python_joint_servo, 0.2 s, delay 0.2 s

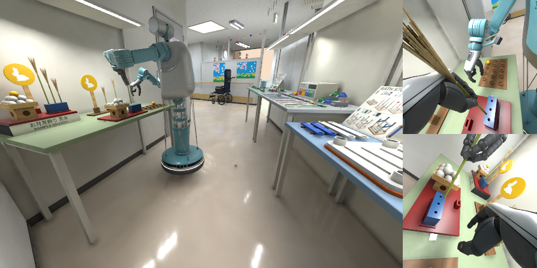R joints 44 21 -60 122 26 -85 33, 396 1 890, 0 0 -100, 77 64 0, 23, tips 15 20 124, 15 74 125, 7 43 74. L joints 69 61 -61 120 101 -67 -8, 383 165 995, -25 -10 -96, -41 91 2, 0, tips 15 -41 124, 21 -51 125, 4 -47 125. Torso joints 307. Base. Camera -214 1410 1036, 0 -93 -37, -100 0 -1
right.servo_j([0.763, 0.369, -1.056, 2.137, 0.445, -1.490, 0.584])
right.gripper.move(0.023)
right.move_thumb(0.015, 0.020, 0.124)
right.move_index(0.015, 0.074, 0.125)
right.move_middle(0.007, 0.043, 0.074)
left.servo_j([1.199, 1.066, -1.064, 2.091, 1.761, -1.162, -0.144])
left.gripper.move(0.000)
left.move_thumb(0.015, -0.041, 0.124)
left.move_index(0.021, -0.051, 0.125)
left.move_middle(0.004, -0.047, 0.125)
torso.move(0.307)
base.move(0.000, 0.000, 0.000)

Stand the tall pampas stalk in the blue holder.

right.gripper.move(0.024)
right.move_middle(0.007, 0.044, 0.073)
left.servo_j([1.215, 1.038, -1.092, 2.087, 1.708, -1.204, -0.105])
left.gripper.move(0.001)
left.move_thumb(0.015, -0.044, 0.123)
left.move_index(0.021, -0.047, 0.124)
left.move_middle(0.004, -0.047, 0.124)
